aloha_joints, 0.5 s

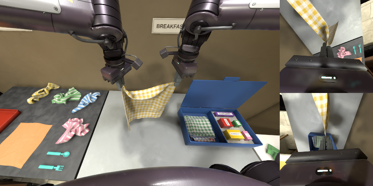R joints 148 37 -129 108 -79 41 57, 448 -208 378, 0 0 -100, 100 3 0, 2. L joints 146 15 -122 104 -63 49 47, 439 49 378, 1 0 -100, -79 62 -1, 2. Torso joints 768. Base. Head -5 48. Camera 134 -8 677, 66 -6 -75, -9 -100 0
[2.557, 0.266, -2.136, 1.810, -1.092, 0.847, 0.814, 0.02, 2.582, 0.651, -2.249, 1.883, -1.377, 0.719, 0.999, 0.02, 0.768, 0.000, 0.000, 0.000, -0.088, 0.839]

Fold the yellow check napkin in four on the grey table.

[2.596, 0.240, -2.190, 1.814, -1.014, 0.880, 0.504, 0.00, 2.581, 0.651, -2.249, 1.883, -1.376, 0.718, 0.999, 0.00, 0.768, 0.000, 0.000, 0.000, -0.087, 0.839]
